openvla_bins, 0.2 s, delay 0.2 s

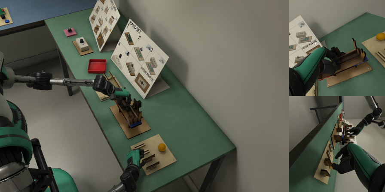R -9 298 1339, 58 12 81, -47 -77 44, 7, tips 15 31 124, 15 63 125, 7 43 74, -10 40 66, -21 39 60. L -102 60 1479, 7 78 63, -85 37 -36, 0, tips 15 -40 124, 24 -54 126, 6 -55 125, -10 -43 56, -22 -42 51. Base. Camera 1266, 4 -66 -75

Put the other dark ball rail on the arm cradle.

128 128 128 128 128 128 20 128 128 128 128 128 128 128 128 128 128 128 128 128 128 128 128 128 128 128 128 128 12 128 130 128 128 126 128 128 127 128 128 128 128 128 128 128 128 128 128
